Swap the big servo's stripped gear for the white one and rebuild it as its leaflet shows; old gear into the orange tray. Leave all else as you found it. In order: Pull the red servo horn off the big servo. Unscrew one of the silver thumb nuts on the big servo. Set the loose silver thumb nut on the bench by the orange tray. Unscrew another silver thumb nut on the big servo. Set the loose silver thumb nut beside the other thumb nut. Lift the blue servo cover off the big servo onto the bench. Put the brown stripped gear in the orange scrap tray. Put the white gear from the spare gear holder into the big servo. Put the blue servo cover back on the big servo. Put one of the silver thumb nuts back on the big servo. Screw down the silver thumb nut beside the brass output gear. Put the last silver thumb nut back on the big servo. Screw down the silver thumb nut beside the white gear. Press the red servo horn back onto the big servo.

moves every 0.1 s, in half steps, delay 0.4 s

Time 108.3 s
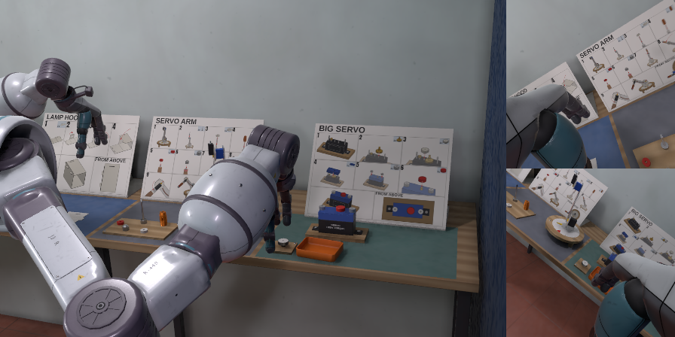C518 R505632540500600501518499598119t521486652i530630654m506630655e443619427 L372611661500600500482500402119t521514652i530370654m506370654e265602660

hold
R500498500 L500496500
R500490500e502504505 L500488500e501492498
R500480500e504502508 L501478498e501482496
R500470500e505494508 L501468498e500472494
R500462500500500500500e506484506 L500462500e500464494
R500452500e508478507 L500452500e500458494
R500446500e510474508 L500444500e502454494
R500444500e510472508 L500442500502500501500e504454495
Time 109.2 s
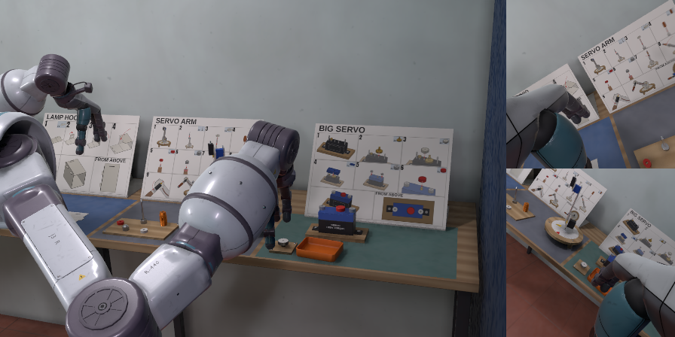C518 R505629540500600501518499598119t521486652i530630654m506630655e444619428 L372608661501600500482500402119t521514652i530370654m506370654e265600660

R500450500500500500500e508472507 L500450500e502458494
R500452500e506470506 L500452500e500460494
R499454502e507468505 L500452500e498458493
R499454502e507468505 L500452500e498458493
R500454500e506470506 L500454500e498458493
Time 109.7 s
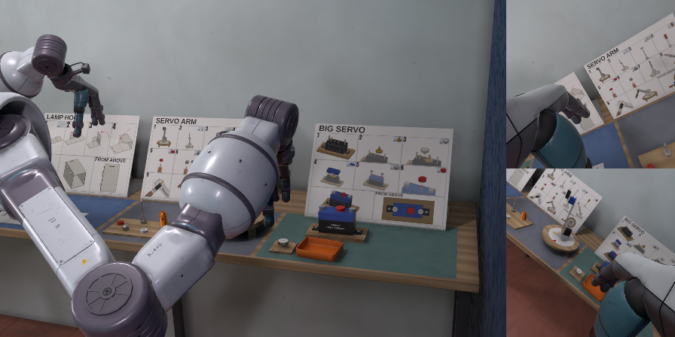C518 R505616540501600501518499598119t521486652i530630654m506630655e446613430 L372594661500600501482501402119t521514652i530370654m506370654e265589658

R500452500e506470506 L500450500e499458491
R500452500502500501500e506468506 L500450500501500498500e499458491
R500454500e505470504 L500454500e499462491
R500458500e505472504 L498458499e502464490
R500458500e506472506 L500456500e504464489
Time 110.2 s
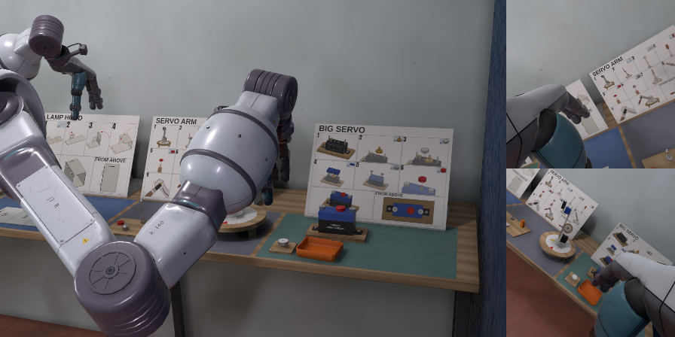C518 R505604540501600501518499598119t521486652i530630654m506630655e448606432 L372582661500600501482501402119t521514652i530370654m506370654e266578656

R500458500e506470506 L500454500502500501500e502460488
R500456500e507470505 L501454498e501460485
R500454500e506470506 L501452498e502460484
R500450500e508468507 L501450498e500458481
R500452500e507468505 L501452498e499456480
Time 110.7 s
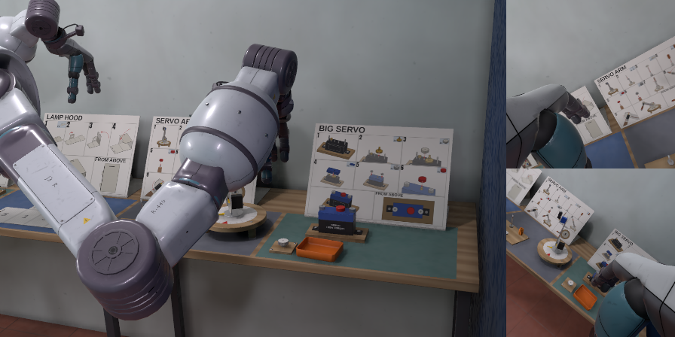C518 R505592540500600502518498598119t521486652i530630654m506630655e449598433 L372569661501600501482501402119t521514652i530370654m506370654e266568654

R500456500e507470505 L500458500e497460478
R500458500e508474507 L500458500e498462476
R500456500e510476508 L500458500e499464472
R500462500e510478508 L500464500e498468470
R500472500e506480506 L500476500498500499500e495476466
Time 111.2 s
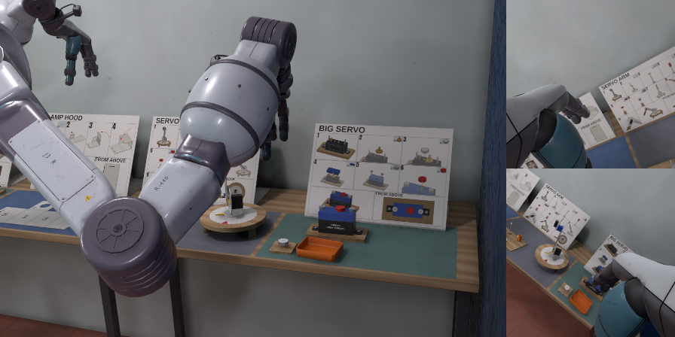C518 R505580540500600502518498598119t521486652i530630654m506630655e451590435 L372557660501600502482502402119t521514652i530370654m506370654e266557649

R500482500498500499500e506488506 L499490502e496490469
R499492502e505496508 L501502504498500499500e504508478
R499500502498500499500e504502508 L501510503e507518492
L499504502e506510500
R502496501500500500500
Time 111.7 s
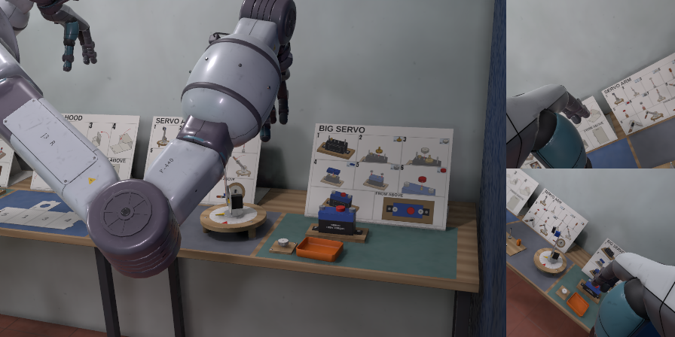C518 R505571540500600502518498598119t521486652i530630654m506630655e453584437 L372548660501600501482501402119t521514652i530370654m506370654e266548642

hold
hold
B501499498
B505495494
B512488487
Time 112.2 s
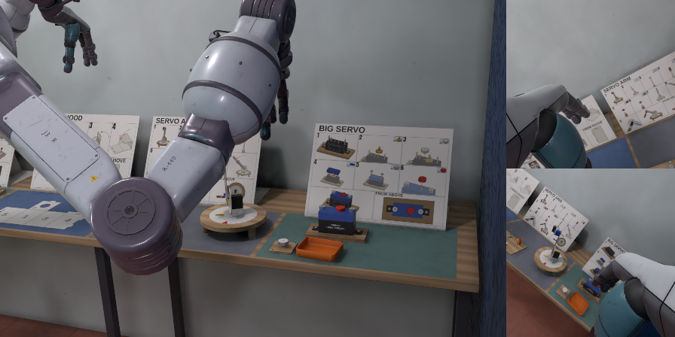C518 R505571540500600500518500598119t521486652i530630654m506630655e454583438 L372550661501600500482500402119t521514652i530370654m506370654e266551639

L506500502499500502500 B518481480
B524476473
L511502504 B528471467
B532467463
B534463460
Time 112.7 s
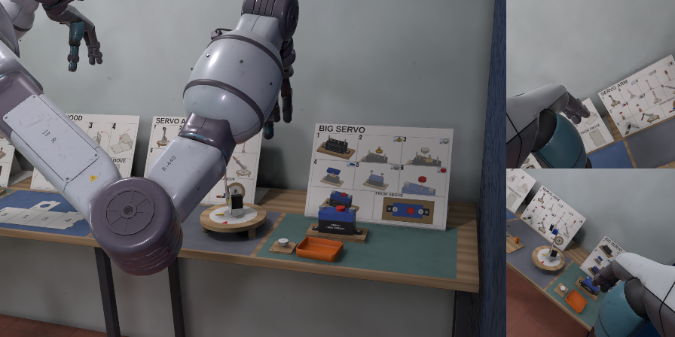C518 R508570537501600501520499598119t521486652i530630654m506630655e455583437 L378549661501600501479501402119t521514652i530370654m506370654e270551642

B536462458
B536461456
B536462457
B535463459
B533466462
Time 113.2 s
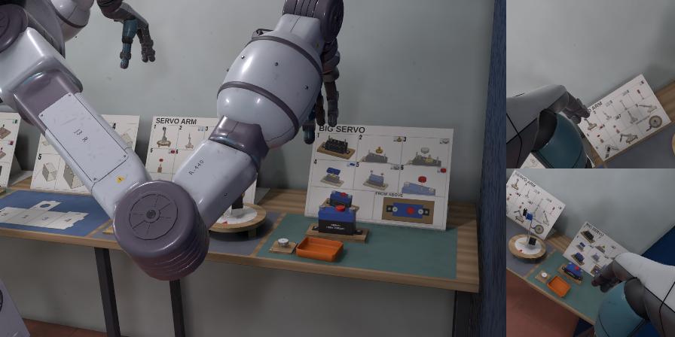C518 R530570526501600501533499595119t521486652i530630654m506630655e464583433 L417549665500600500467500406119t521514652i530370654m506370654e305550658

B529470466
B524474471
B519480477
B514486484
B508493492
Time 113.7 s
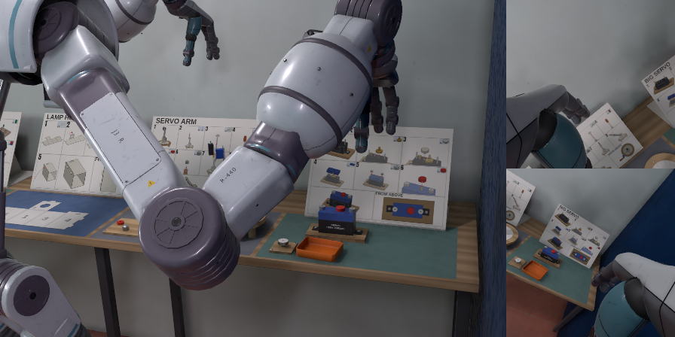C518 R554571508500600501546499589119t521486652i530630654m506630655e474583426 L462550662500600500454500411119t521514652i530370654m506370654e351550672

hold
hold
R494496500
hold
hold
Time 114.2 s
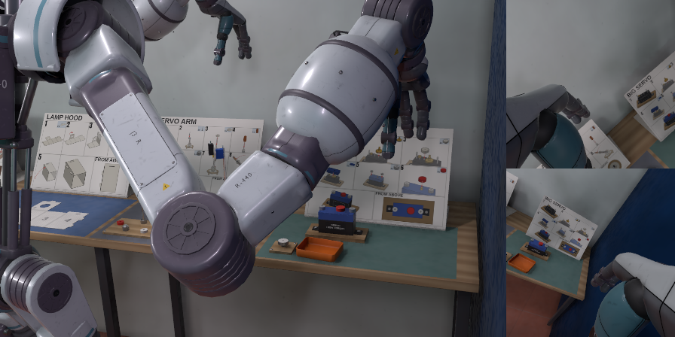C518 R563571499500600501552499586119t521486652i530630654m506630655e479583422 L481550659500600500448500414119t521514652i530370654m506370654e374550676

hold
hold
hold
hold
hold
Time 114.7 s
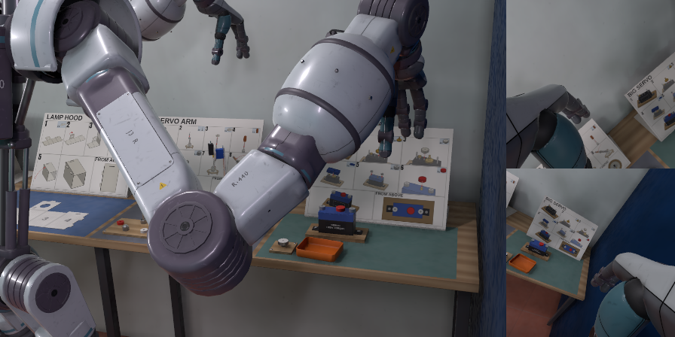C518 R562570499500600500552499586119t521486652i530630654m506630655e478583422 L480549659500600500448500414119t521514652i530370654m506370654e373550676

hold
Ri499500500m500492500
Ri496500500m500468494
Ri493500499m501439471
Ri493500499m502438446
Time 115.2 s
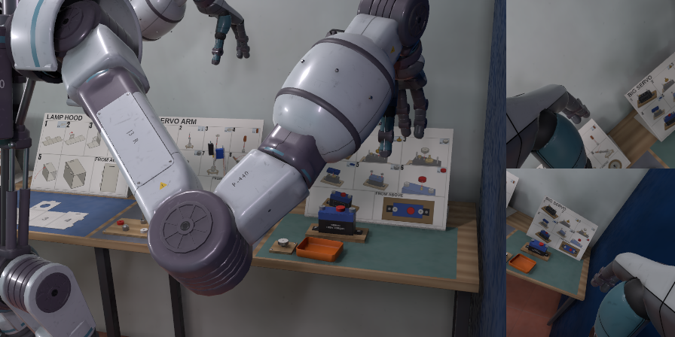C518 R562570499501600500551499586119t521486652i530630654m506630655e479583422 L480549659500600500448500414119t521514652i530370654m506370654e374550676

Rm502463453
hold
Rm501497491
Rm501499494
hold
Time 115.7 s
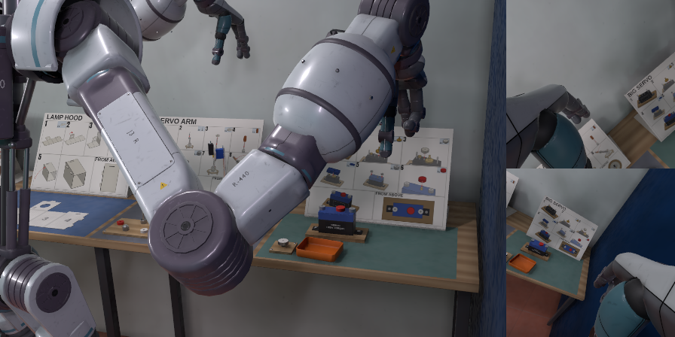C518 R562570499500600500552499586088t521486652i522629653m507560612e479583422 L480549659500600500448500414119t521514652i530370654m506370654e374550676

hold
R498510518t500503501i500490502m500500499
R496522538t500507501i500486502
R497534562t500509501i500486501
R495542578500498500500t500510500i500489500
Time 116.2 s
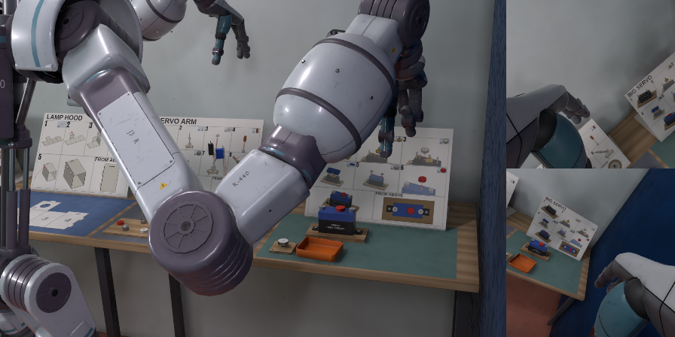C518 R562570499500600500552499586085t521486652i521629653m509554594e479583422 L480549659500600500448500414119t521514652i530370654m506370654e374550676

R493550592t500510500i500490500
R493556598t500510500i500490496
R493558602502496500500t500511500i501489490
R491556602t500510499i502490485
R491556602502496498500t500510493i502491485e536490522
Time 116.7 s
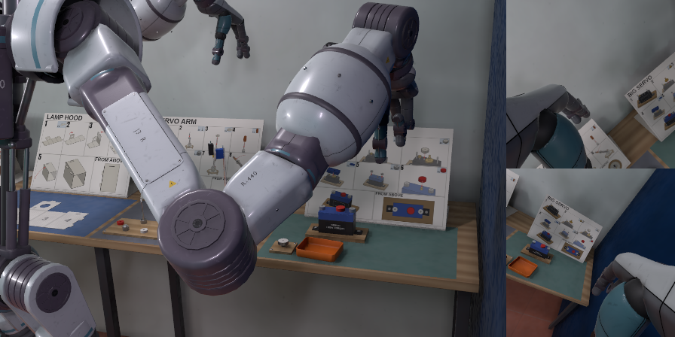C518 R561578513500600500551500586064t522498653i522610654m509554593e481584423 L480549659500600500448500414119t521514652i530370654m506370654e374550676

R491556602502494498500t502511486i502492491
R491556602502494498500t502510482i501497496
R493556602502494500500t501509487i500497499
R493558602502494500500t500506494i500497500
R493558602502494498500t500503498
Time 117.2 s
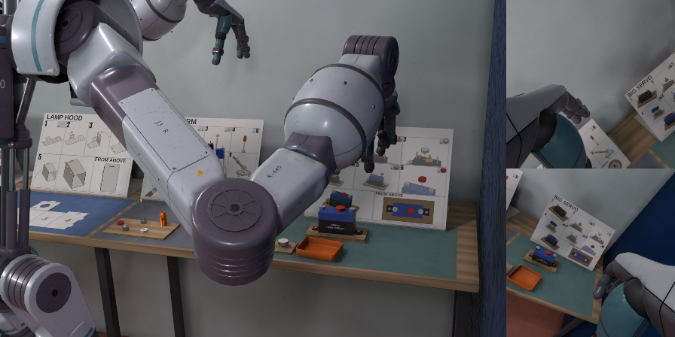C518 R559593539500600499548501588037t522515649i524592637m509554593e489583428 L480549659500600500448500414119t521514652i530370654m506370654e374550676

R493556602502494498500
R491554604504494500500t500501500i500499500
R491556602504494500500t500502500
R491554600502494500500t501505499i501495499m500500498e563464559
R493548590502496498500t500502500i500500501m499500500e553476561
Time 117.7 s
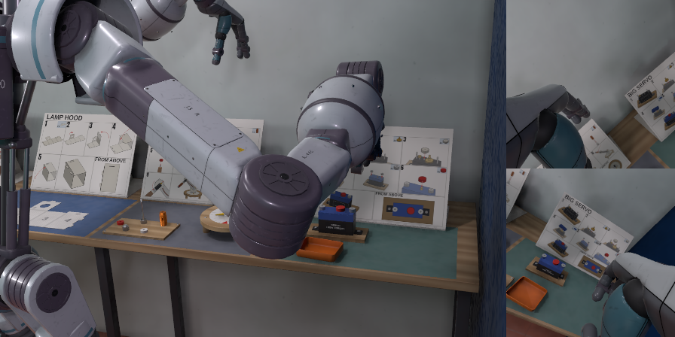C518 R557607565500600499544501590023t524527633i525587635m509554593e503577437 L480549659500600500448500414119t521514652i530370654m506370654e374550676

R497542580504496498500t500501500i500501500
R495544576504496500500m500500501e505566568
R493548584502496500500i500501500e495588582
R491552594502496500500e491590594
R491552602
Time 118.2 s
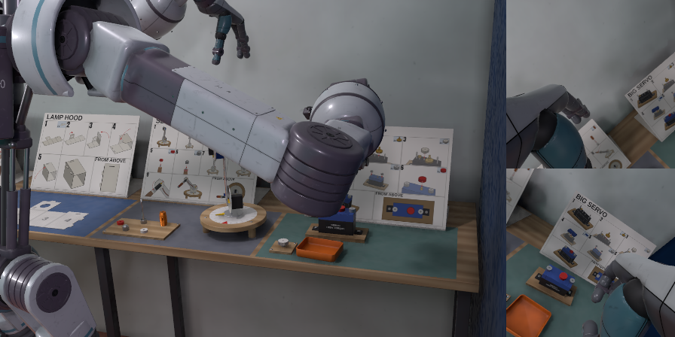C518 R556621590500600499539501592019t524530633i525585635m508554592e520569453 L480549659500600500448500414119t521514652i530370654m506370654e374550676

R489556602502496498500
R491554596
R493548584
R495542562
R496536538
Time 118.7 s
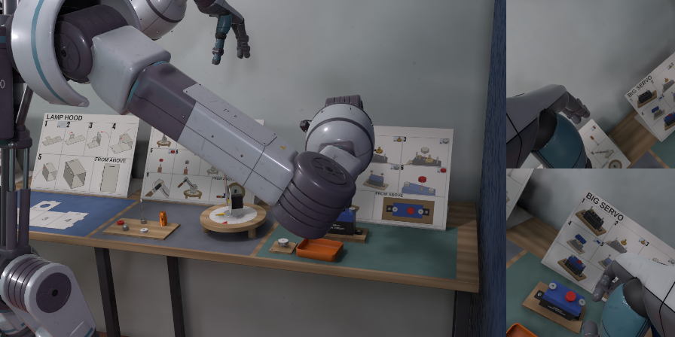C518 R554633612499600499537501593020t524530633i525586635m508554593e520588475 L480549659500600500448500414119t521514652i530370654m506370654e374550676

R498520518
hold
hold
hold
R506524494500498500500t500501500i500498500
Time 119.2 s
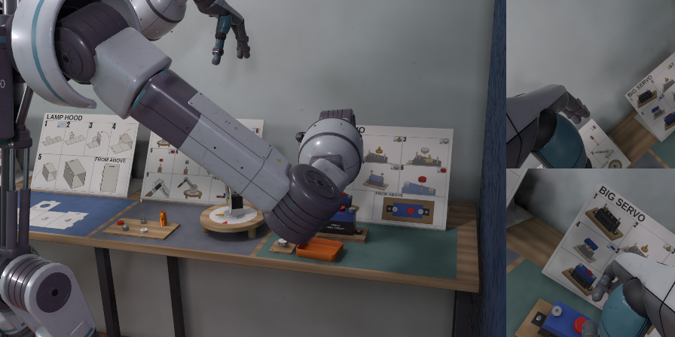C518 R553645629500600500535500594020t524530633i525586635m508554593e517599494 L480549659500600500448500414119t521514652i530370654m506370654e374550676

R512548490500496502500t500502500i500498499
R510562490500494502500t501507498i501493497m500500497
R508554494t500501500i500499500m500501500
R504540496500496500500t500505499i500495499m500500498
R500526498t499498501i499503501m500500502
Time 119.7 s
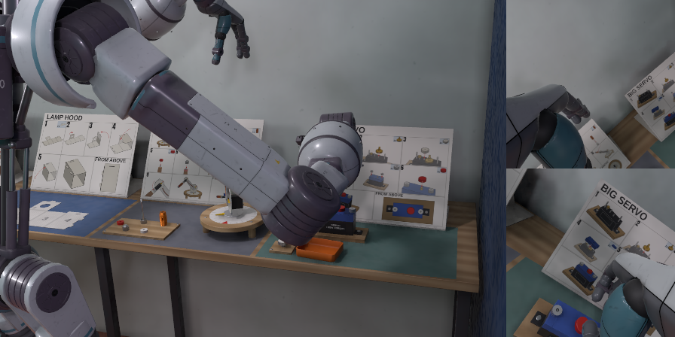C518 R554648629500600500535500594019t524531633i525585635m508554593e516600494 L480549659500600500448500414119t521514652i530370654m506370654e374550676

R500512500t500498501i500503501
Rt500497501
hold
Ri499502502
Rt500501500i499500501
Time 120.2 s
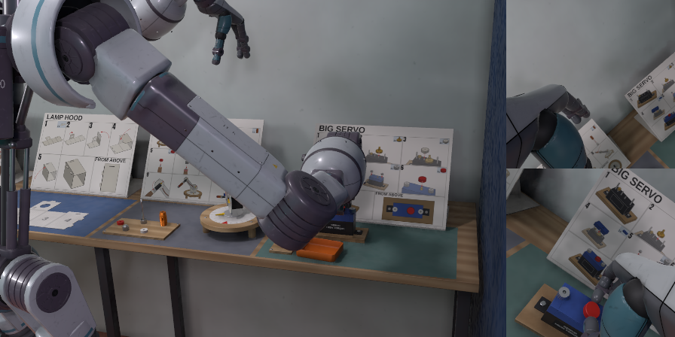C518 R555658627499600500531500595012t524535632i526581634m508554591e514602494 L480549659500600500448500414119t521514652i530370654m506370654e374550676

R498500502t500505500i500497501
R500498500i500496501
R500498500
Rt500498500i500501501
Rt500502499i500497499m500500498
Rt501506497i501493497m500499496
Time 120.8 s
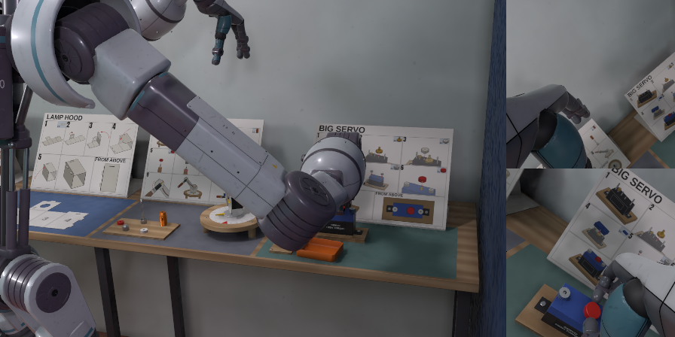C518 R555658628500600500531500595012t524535633i526581635m508554593e514603494 L480549659500600500448500414119t521514652i530370654m506370654e374550676

R500498500t501510496i502490496
R500496500m500500496
R500494500t501510496i502490496m500500496
R500492500m500500496
R500488502m500500496
R500488502t501510496i502489495m500500496
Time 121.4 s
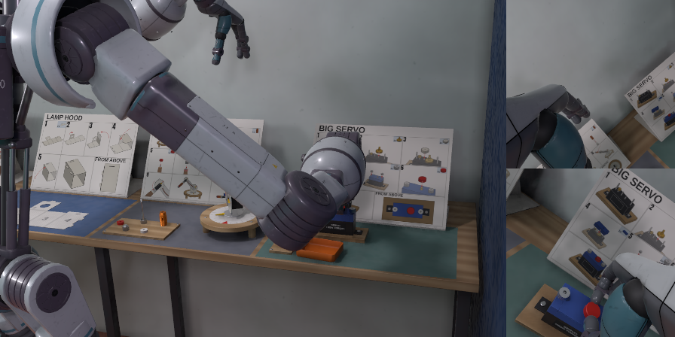C518 R555658627499600500531500595008t524537633i526578634m508554590e514602494 L480549659500600500448500414119t521514652i530370654m506370654e374550676

R500488500
R500488498t501512495m500500496
R498488498
R498492498
R500492500i501489495m500502499
